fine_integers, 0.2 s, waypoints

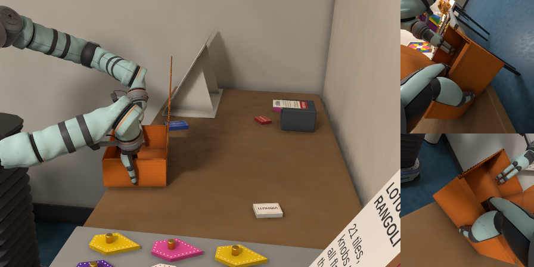R 586 -100 21, 19 -16 -97, -21 96 -20, 3, tips 13 37 102, 16 53 103, 4 53 103. L 541 138 25, 21 -2 -98, -20 98 -6, 4, tips 13 -39 102, 19 -55 104, 4 -56 103. Base. Camera 877 -1057 556, -12 92 -38, 99 14 2
58630,-9971,2072,-3466,29392,-2794,343,1303,3689,10237,1633,5278,10285,421,5306,10284,54083,13815,2454,-3009,29195,-567,358,1327,-3923,10244,1859,-5471,10396,370,-5611,10323,0,0,0

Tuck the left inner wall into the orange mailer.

58612,-10052,1211,-3483,29443,-2859,0,1817,6736,8209,1680,3436,9566,431,4615,10047,54109,13395,2050,-2923,29483,617,0,1822,-6990,8235,1746,-3949,9842,360,-5110,10169,16,-8,-1
